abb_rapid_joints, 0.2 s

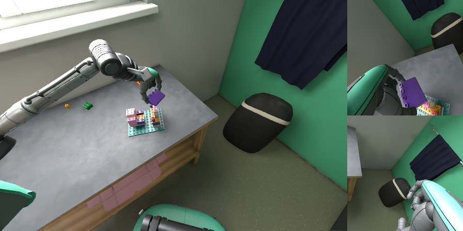R joints 63 113 -17 138 103 -71 41, 380 -298 355, 1 0 -100, 100 0 1, 28, tips 16 17 107, 16 76 108, 7 43 74, -10 40 66, -22 40 59. L joints 53 58 -40 121 54 -73 29, 523 187 158, 0 0 -100, -94 34 -1, 38, tips 15 -11 124, 15 -84 126, 6 -45 63, -10 -43 56, -22 -42 50. Torso joints 173. Base. Head 12 40. Camera 175 18 508, 59 16 -79, 20 -98 -5
T_ROB_R: MoveAbsJ [62.5,112.8,-17.2,138.4,102.7,-71.3,40.5], vmax, fine, tool0;
T_ROB_R: g_MoveTo 27.5;
T_ROB_R: Set_thumb [16.0,17.2,106.7];
T_ROB_R: Set_index [16.3,76.1,107.7];
T_ROB_R: Set_middle [6.6,43.4,74.2];
T_ROB_R: Set_ring [-9.7,40.1,66.1];
T_ROB_R: Set_little [-21.7,39.6,59.2];
T_ROB_L: MoveAbsJ [53.4,58.3,-40.0,120.9,54.4,-73.3,29.1], vmax, fine, tool0;
T_ROB_L: g_MoveTo 38.1;
T_ROB_L: Set_thumb [15.1,-11.1,124.4];
T_ROB_L: Set_index [15.1,-83.6,125.5];
T_ROB_L: Set_middle [6.2,-44.8,62.8];
T_ROB_L: Set_ring [-10.4,-42.6,55.6];
T_ROB_L: Set_little [-22.0,-41.9,50.5];
Set_torso [172.8];
Set_base [0.0,0.0,0.0];
Set_head [12.0,39.9];

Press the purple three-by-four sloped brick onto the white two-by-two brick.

T_ROB_R: g_MoveTo 27.7;
T_ROB_R: Set_thumb [15.3,16.7,106.7];
T_ROB_R: Set_index [16.3,75.7,107.7];
T_ROB_R: Set_middle [6.6,43.1,73.6];
T_ROB_R: Set_ring [-9.7,40.1,65.9];
T_ROB_R: Set_little [-21.5,39.6,59.2];
T_ROB_L: MoveAbsJ [51.1,62.5,-37.8,125.4,50.0,-77.8,42.1], vmax, fine, tool0;
T_ROB_L: g_MoveTo 23.1;
T_ROB_L: Set_thumb [16.4,-34.8,120.6];
T_ROB_L: Set_index [16.9,-60.6,122.5];
T_ROB_L: Set_middle [6.2,-44.9,62.7];
T_ROB_L: Set_ring [-10.7,-42.8,55.3];
T_ROB_L: Set_little [-21.5,-41.5,50.8];
Set_base [-0.1,0.0,0.0];
